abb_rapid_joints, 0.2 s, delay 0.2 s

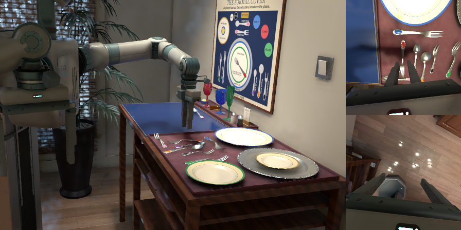R joints 109 105 -79 130 -74 115 -102, 274 -551 222, 0 0 -100, -77 -64 0, 128. L joints 99 52 -103 115 92 -82 98, 543 275 86, 0 1 -100, 58 -82 0, 28. Torso joints 656. Base. Camera 625 -1240 532, -9 96 -26, 99 11 4
T_ROB_R: MoveAbsJ [108.9,105.4,-79.3,129.8,-74.4,115.2,-102.4], vmax, fine, tool0;
T_ROB_R: g_MoveTo 128.0;
T_ROB_L: MoveAbsJ [99.4,51.7,-103.4,115.5,92.2,-82.3,98.2], vmax, fine, tool0;
T_ROB_L: g_MoveTo 27.6;
Set_torso [655.6];
Set_base [0.0,0.0,0.0];

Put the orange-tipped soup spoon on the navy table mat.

T_ROB_R: MoveAbsJ [109.1,105.3,-79.0,129.8,-74.2,115.4,-102.3], vmax, fine, tool0;
T_ROB_L: MoveAbsJ [96.9,38.8,-102.0,116.1,91.3,-80.5,102.0], vmax, fine, tool0;
Set_torso [653.9];
Set_base [-0.1,0.1,0.0];
